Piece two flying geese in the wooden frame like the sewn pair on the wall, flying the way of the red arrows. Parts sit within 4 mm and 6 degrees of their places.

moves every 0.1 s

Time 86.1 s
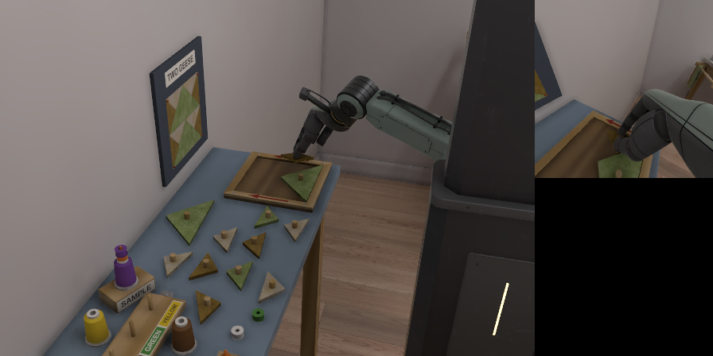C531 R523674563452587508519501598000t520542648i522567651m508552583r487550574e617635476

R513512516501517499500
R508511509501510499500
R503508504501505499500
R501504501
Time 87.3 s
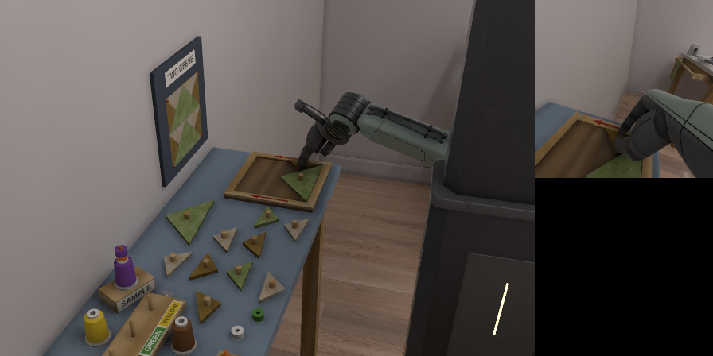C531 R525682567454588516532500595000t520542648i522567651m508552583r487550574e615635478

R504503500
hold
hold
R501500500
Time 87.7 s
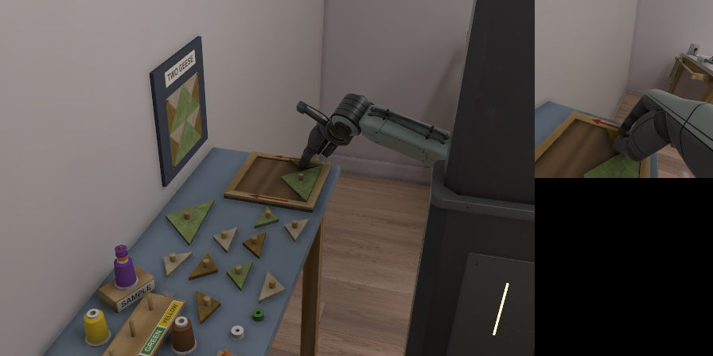C531 R526683567454588516532500595000t520542648i522567651m508552583r487550574e616635477

hold
Rt501503499i500497499
Rt500501500i500499500
Rt500499500i500501500
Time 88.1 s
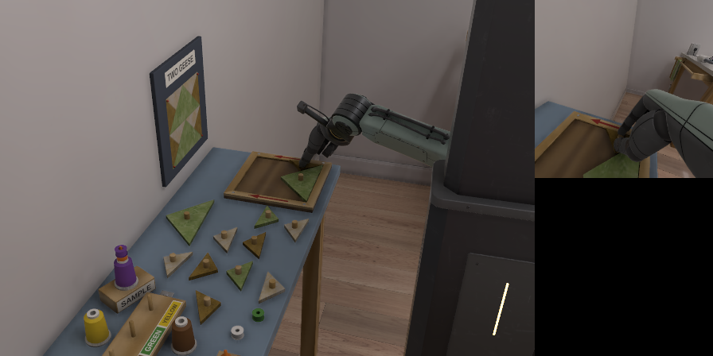C531 R526683567454588516532500595000t520541649i522567651m508552583r487550574e616635477

hold
Rt500499500i500501500
Rt500499500i500501500
Rt500497500i499503500
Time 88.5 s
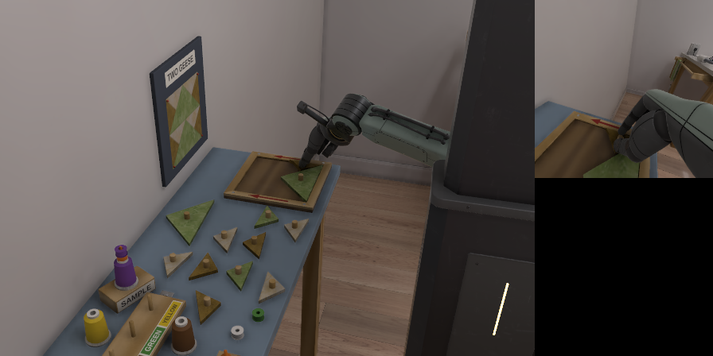C531 R526683567454588516532500595002t520540649i522569651m508552583r487550574e616635477

Rt500493500i499508500m500500502r500500502
Rt500495500m500500503r500499504
Rr500499504
Rt500501500i500502499m500500503r500499503
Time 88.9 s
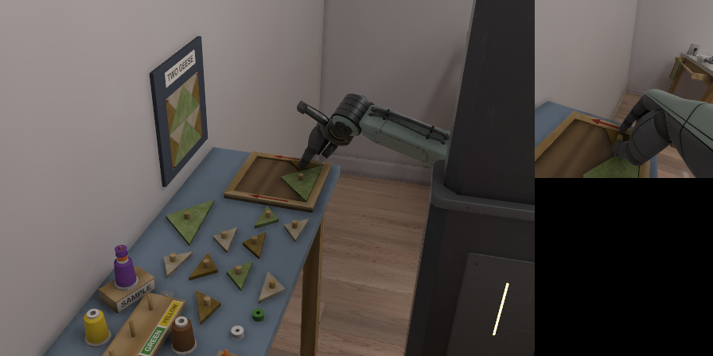C531 R526683567454588516532500595011t520534649i521576651m508552586r487549578e616635477

Rm500500503r500500502
R500499500
R500495500
R499489499m500500501
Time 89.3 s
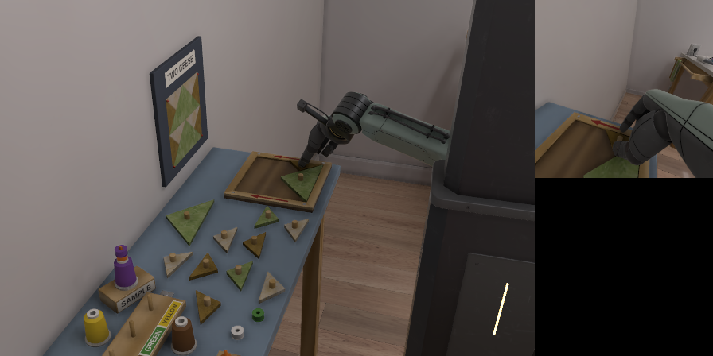C531 R526682567454588516532500595010t520536649i521576650m508553589r487549579e616635477

R497484495
R494482490
R489489479499499500500
R483496470499498500500
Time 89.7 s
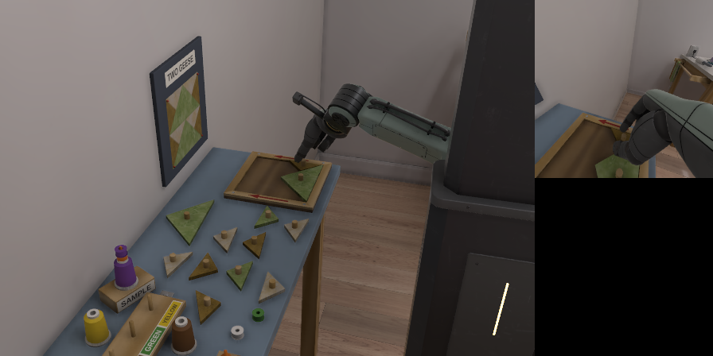C531 R523676560454588515531500595010t520536649i521576650m508552590r487549579e616635477

R478499461
R474500455499498500500
R472501452499497500500
R472501451499497500500
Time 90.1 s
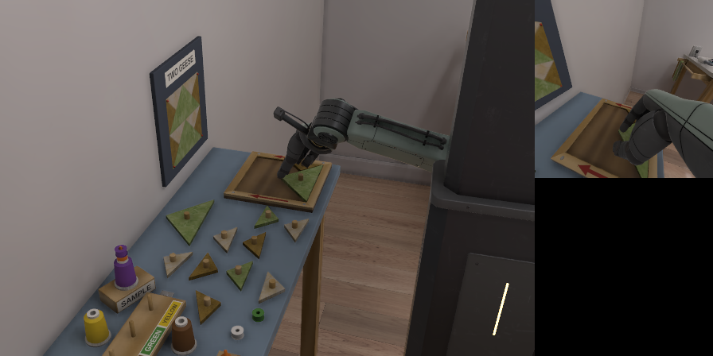C531 R513675543454588514529500596010t520536649i521576650m508552590r487549579e616635479

R472500450499497500500
R472500451499497500500
R472501451498497500500
R471500451498497500500
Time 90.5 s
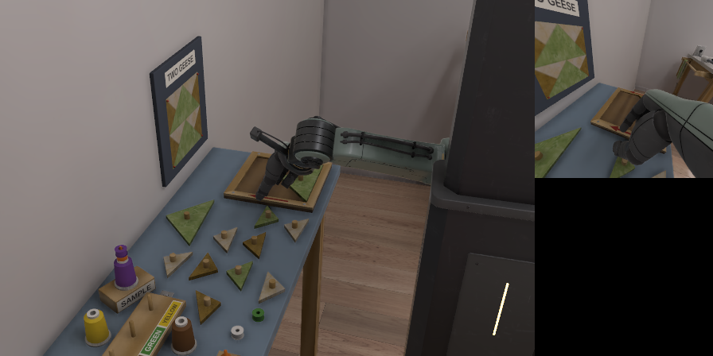C531 R499675518453588512525500597010t520536649i521576650m508552590r487549579e609635481

R472500451498497500500
R472500451498497500500
R472500450499497500500
R472500450499497500500
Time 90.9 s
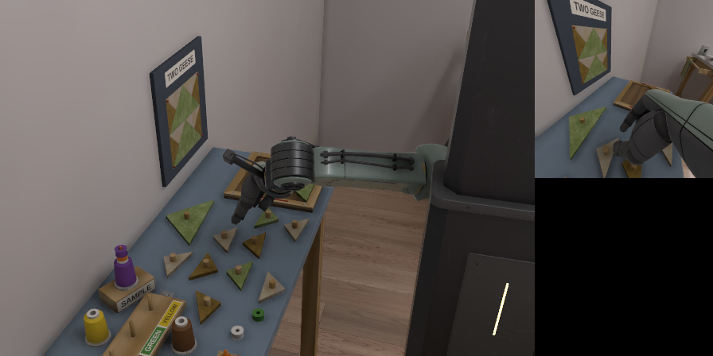C531 R487675496453588510522501598010t520536649i521576650m508552590r487549579e596634478

R472501452498497499500
R477501460
R487501478499498500500
hold
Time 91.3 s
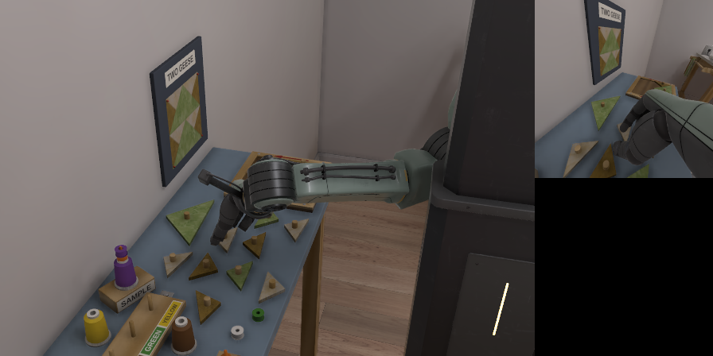C531 R479676482453588508519502598010t520536649i521576650m508552590r487549579e586632473

hold
hold
hold
hold
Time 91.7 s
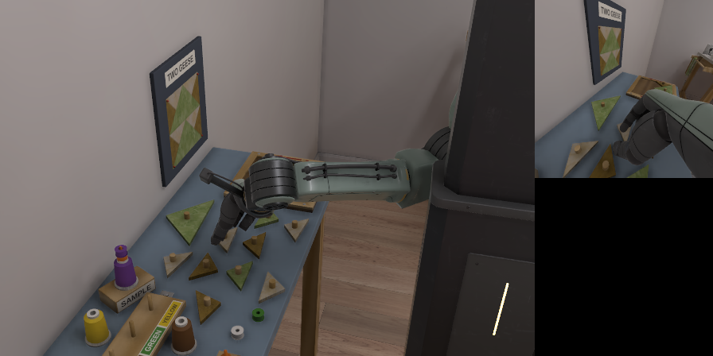C531 R479676482453588507519502598010t520536649i521576650m508552590r487549579e586632473

B499500501
R501500501 B499500502
R501499502500501500500 B500500504
R500499503 B500500506
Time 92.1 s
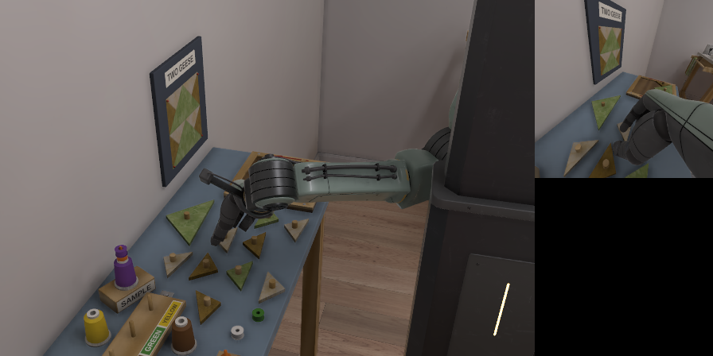C531 R479676482453588507519502598010t520536649i521576650m508552590r487549579e586632473

R500500504 B500500508
R501501504500501500500 B500500509
R501500506500502500500 B500500511
R502500508500502500500 B500500513
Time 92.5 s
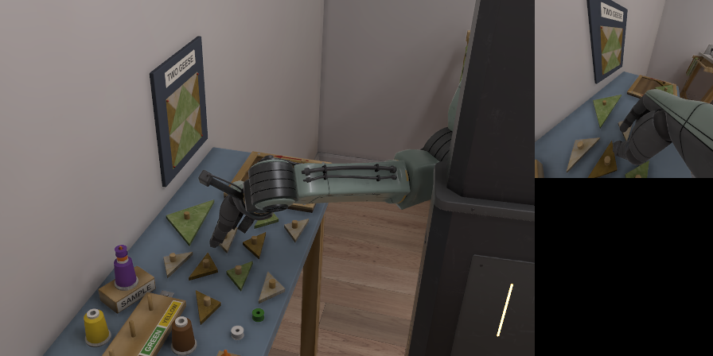C531 R479676480453588506517502598010t520536649i521576650m508552590r487549579e585632473

R502500508500502500500 B500500514
R502500510500502500500 B500500515
R502500512500503500500 B500500517
R502500513500503500500 B500500518
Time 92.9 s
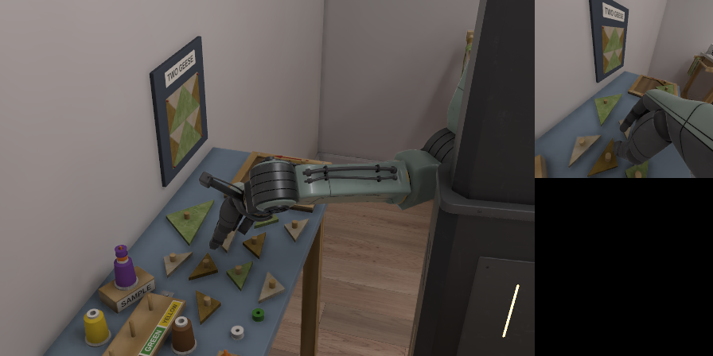C531 R479676479453588505516503599010t520536649i521576650m508552590r487549579e585632473

R502500513500503500500 B500500519
R502500515500504500500 B500500520
R502499516501504500500 B500500521
R503499517501504500500 B500500522
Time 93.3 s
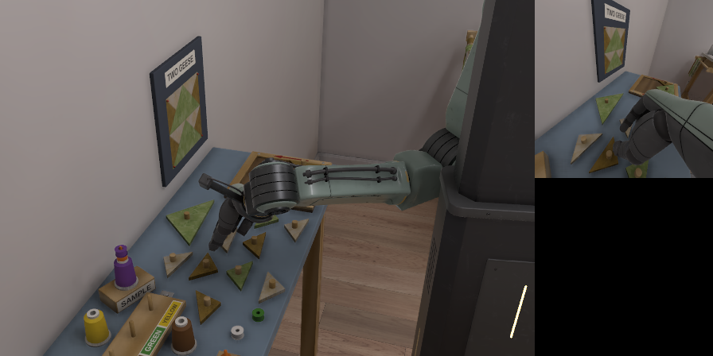C531 R478676478453588505515502599010t520536649i521576650m508552590r487549579e585632473

R503500518500504500500 B500500523
R503500518500504500500 B500500523
R503500519500505500500 B500500523
R503500519500505500500 B500500523
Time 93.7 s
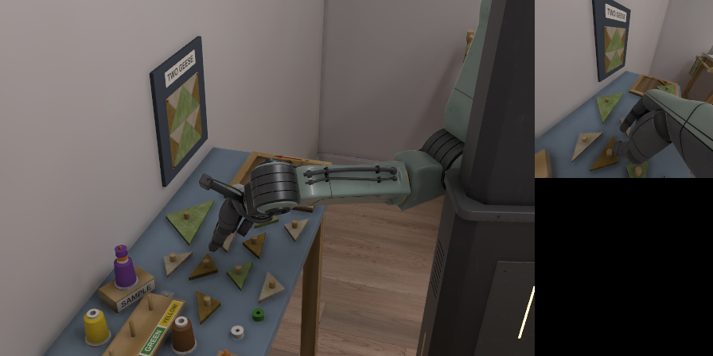C531 R478676477453588505515503599010t520536649i521576650m508552590r487549579e585633474

R503500519500505500500 B500500524
R503500519501504500500 B500500524
R503500520501504500500 B500500523
R503500520500505500500 B500500523
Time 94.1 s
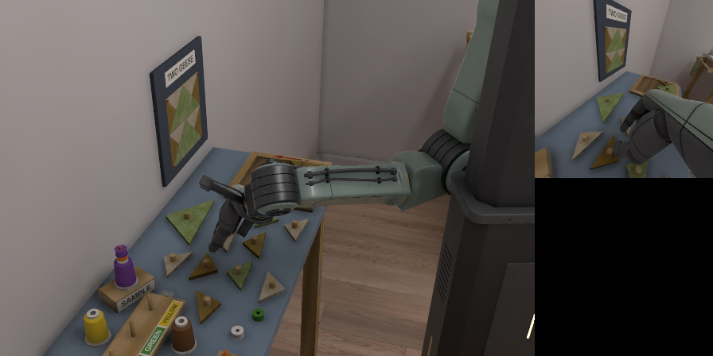C531 R478676477453588505514502599010t520536649i521576650m508552590r487549579e585633474

R503500520500505500500 B500500522
R502500519500505500500 B500500522
R502500519500505500500 B500500521
R502499518500504500500 B500500520
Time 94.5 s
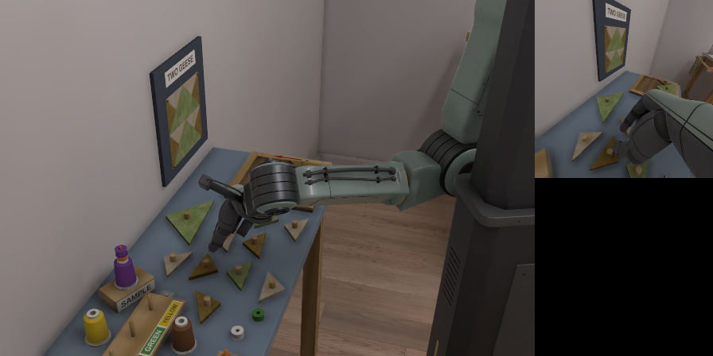C531 R478676477453588505515503599010t520536649i521576650m508552590r487549579e584633474

R503500518501504500500 B500500518
R503500517501504500500 B500500517
R503500516500504500500 B500500517
R502500514500503500500 B500500515
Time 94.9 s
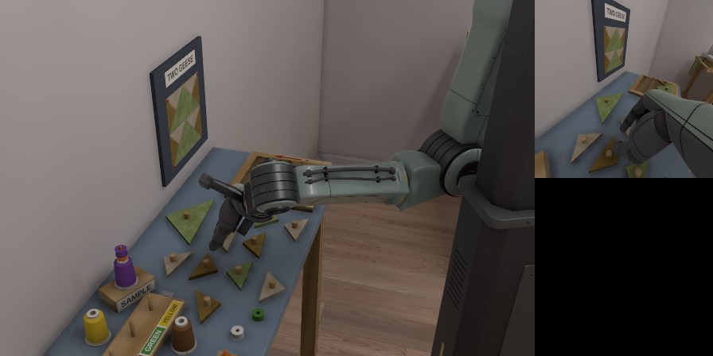C531 R478676478453588505515503599010t520536649i521576650m508552590r487549579e584633475

R502500513500503500500 B500500513
R502500513500503500500 B500500512
R502500512500503500500 B500500511
R501500510501503500500 B500500508
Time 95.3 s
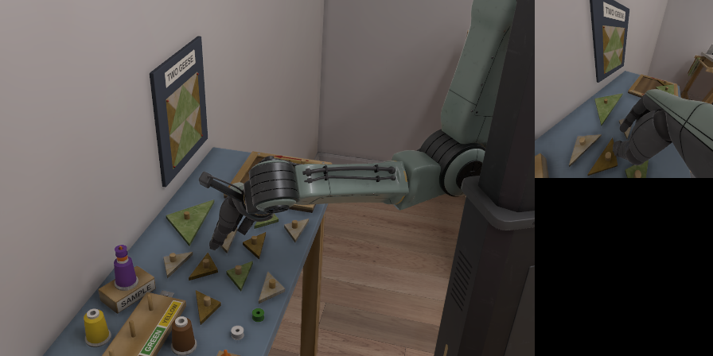C531 R479676479453588505516503599010t520536649i521576650m508552590r487549579e585634475

R501500508 B500500506
R501499507500502500500 B500500505
R501499506
R501500505500501500500
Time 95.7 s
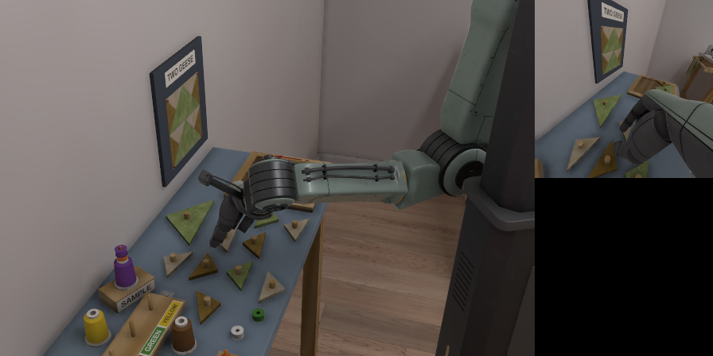C531 R479676480453588506517502598010t520536649i521576650m508552590r487549579e584634475

R501501504
R500500502
R500499501500501500500
hold
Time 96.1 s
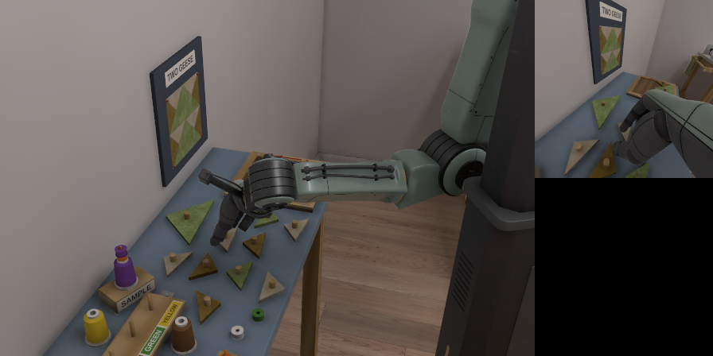C531 R479676481453588507519502598010t520536649i521576650m508552590r487549579e585634475

hold
hold
R498500497500498500500
R495501492500496500500
R491506486500494499500
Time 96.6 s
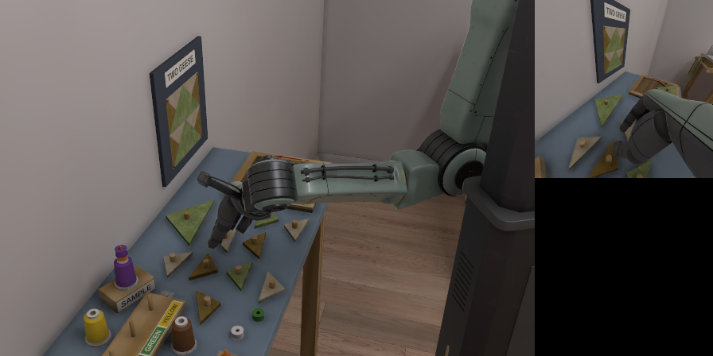C531 R478676480453588505516502599010t520536649i521576650m508552590r487549579e584633475

R488510482500492499500
R490510485499493499500
R494508490499495500500
R497504495
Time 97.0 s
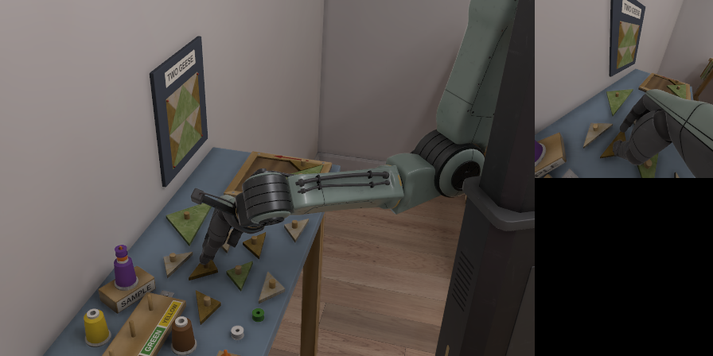C531 R473680473454589500506503600010t520536649i521576650m508552590r487549579e582633474

R500501498500499500500
hold
hold
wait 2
R500499501
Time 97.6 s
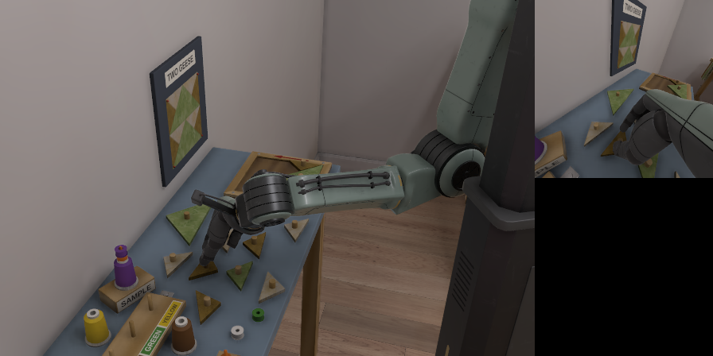C531 R473681473454589500505503600010t520536649i521576650m508552590r487549579e582633474

R500499502
hold
R500500500
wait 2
R500507499
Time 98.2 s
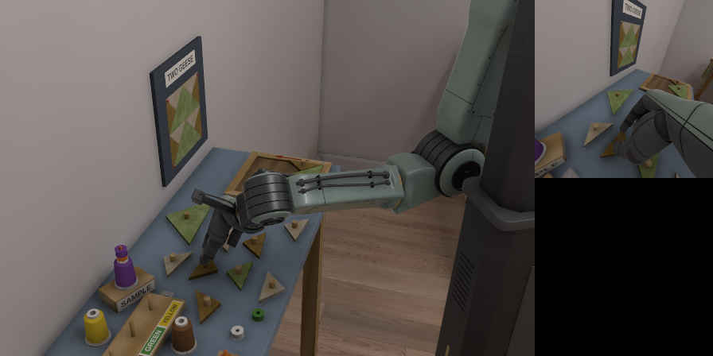C531 R473680473454589500505503600010t520536649i521576650m508552590r487549579e582633474

R500513498
R500512499
R500507500
R500503500
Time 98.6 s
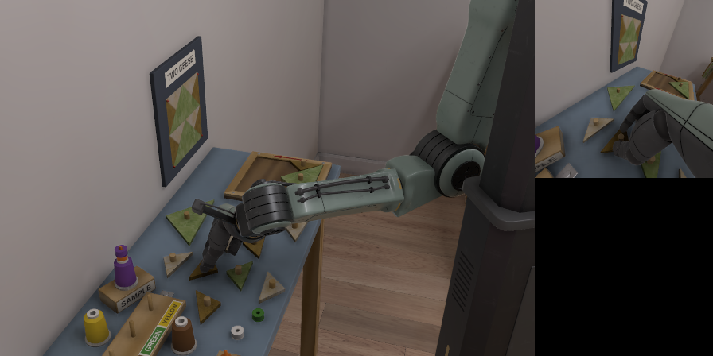C531 R473685473454589500505503600010t520536649i521576650m508552590r487549579e582633473

hold
hold
Rt500503500i500498500
Rt500505500i500497500
Ri500497500
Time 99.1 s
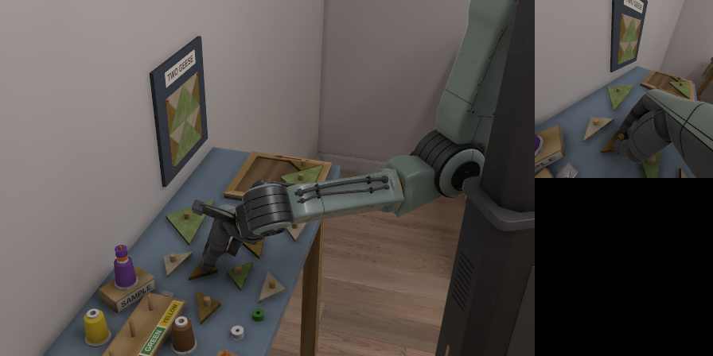C531 R473685473454589500505503600005t520539649i521574650m508552590r487549579e582633473

Rt500504500i500497500
Rt500504500i500497500
Rt499504500i500496500
Ri500496500
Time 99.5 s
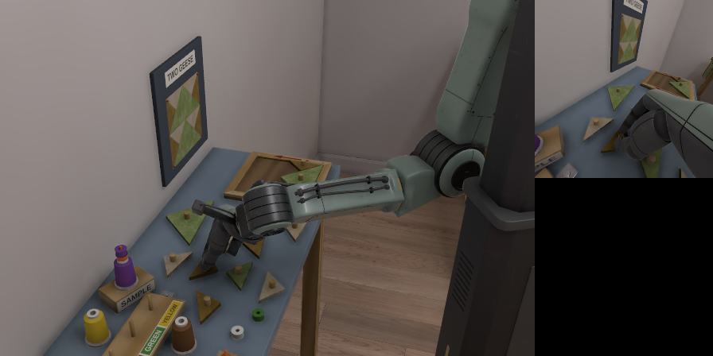C531 R473685473454589500505503600000t519543649i521571650m508552590r487549579e582633473

Rt500501500i500499500
Rt500502499i500498499m500500497r500500498
Rt501505499i501496499m500500496r500500497
R500497500r500500497
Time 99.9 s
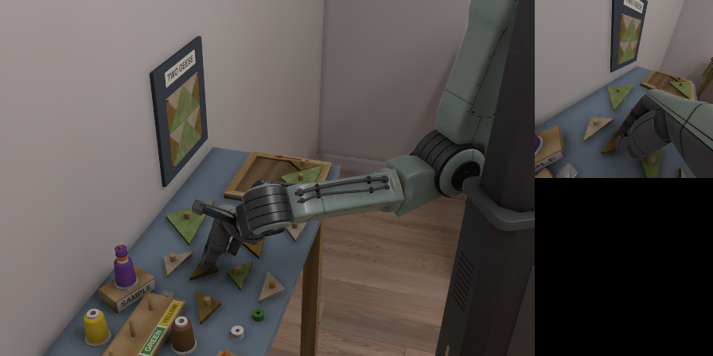C531 R473685473454589500505503600000t520543649i521571650m508553587r487549577e582633473

R500492500m500500497r500500497
R500486500
R500481500
R500484500
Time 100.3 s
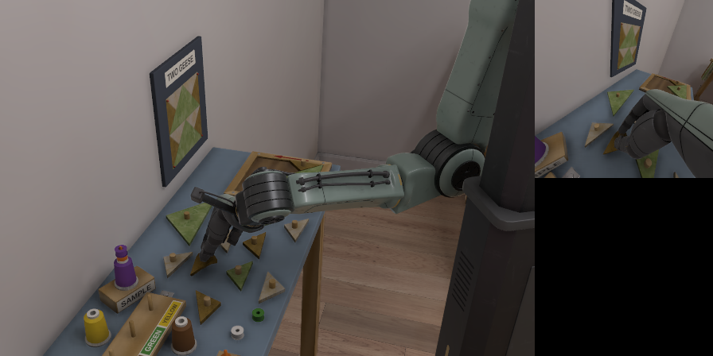C531 R473678473454589500505503600000t520544649i522571650m508553584r487549575e582633473

R500493500
hold
hold
R502495504500498500500
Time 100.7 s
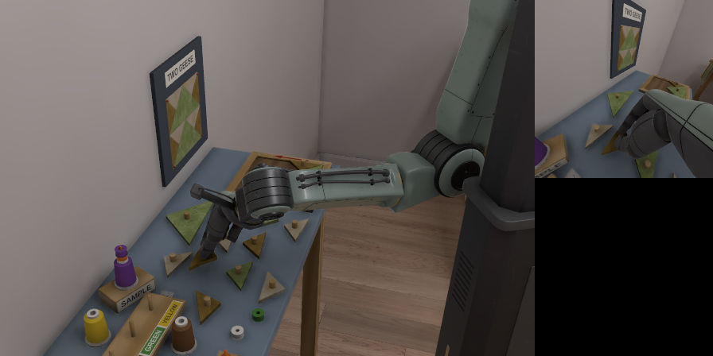C531 R473678473454589500505503600000t520544649i522571650m508553584r487549575e582633473

R505491509500494500500
R511490518500488500500
R517491527500483500500
R520494531500480501500
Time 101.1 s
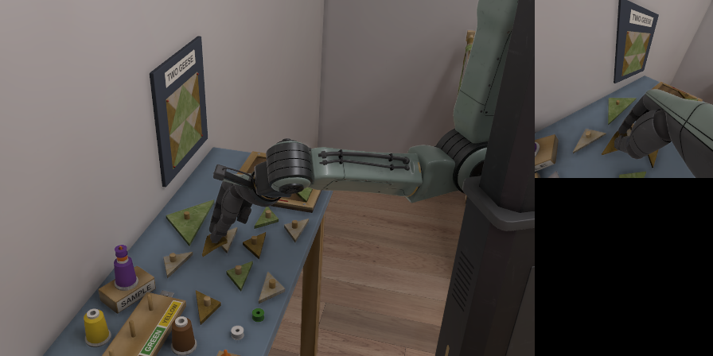C531 R479673481456589490484503599000t520544649i522571650m508553584r487549575e593635479

R520498532500479501500
R519500531500479501500
R517500528500481501500
R515500525501484500500
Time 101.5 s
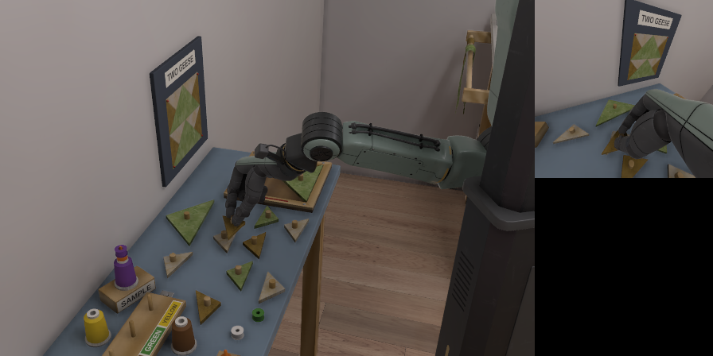C531 R487673494461589476454503589000t520544649i522571650m508553584r487549575e611635482

R514500523501485500500
R514501522500485501500
R514501522500485501500
R513500523501485500500
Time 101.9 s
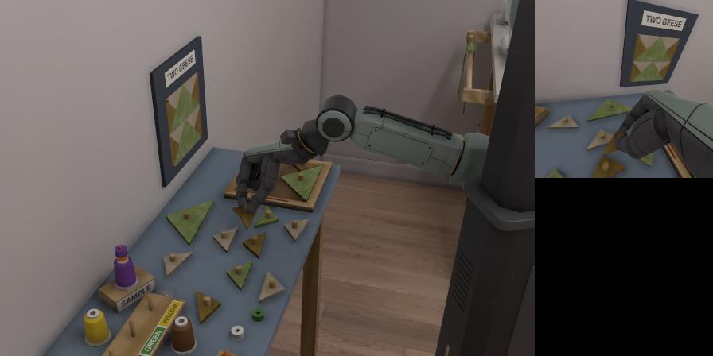C531 R494673504467589468435503576000t520544649i522571650m508553584r487549575e617634477

R513500522501485500500
R512500521500485500500
R513501522500485500500
R514500525501483500500
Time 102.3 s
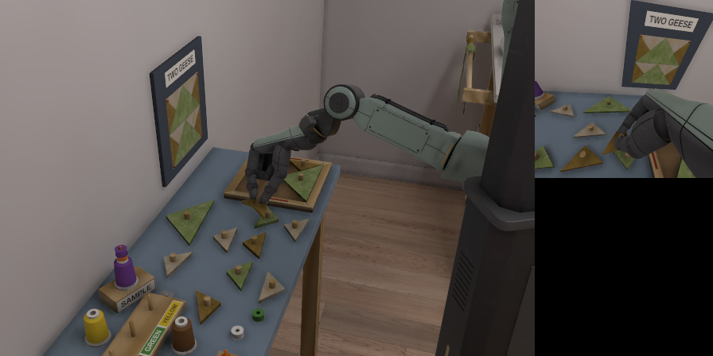C531 R500673513475589461419502558000t520544649i522571650m508553584r487549575e613634474

R515500526500482500500
R516500526500481499500
R518501531500478499500
R520502536500474500500
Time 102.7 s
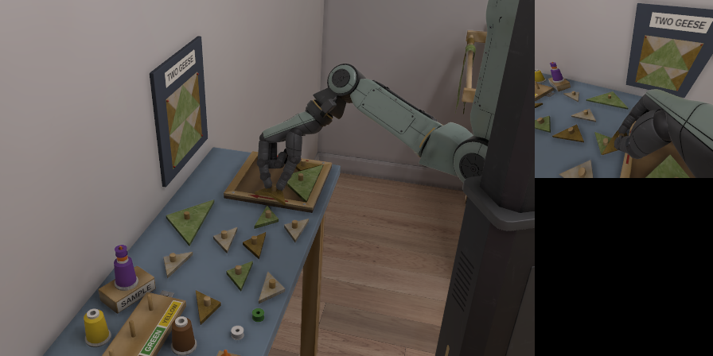C531 R508673526488588455405502530000t520544649i522571650m508553584r487549575e602635480

R519506533500476500500
R515510526500481499500
R510511515501488499500
R504508506501495499500
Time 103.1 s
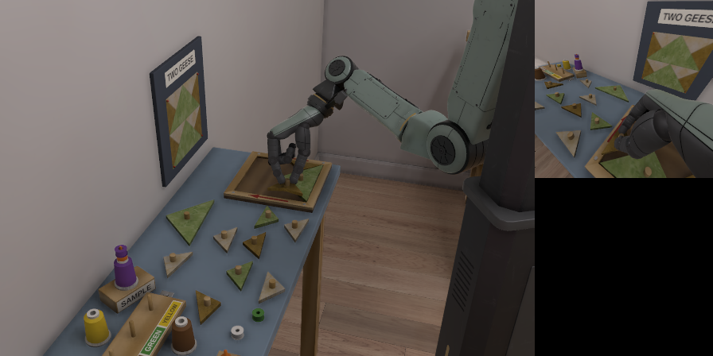C531 R514677536499588453400502506000t520544649i522571650m508553584r487549575e593634493

R501505501
hold
hold
R501500501500497500500
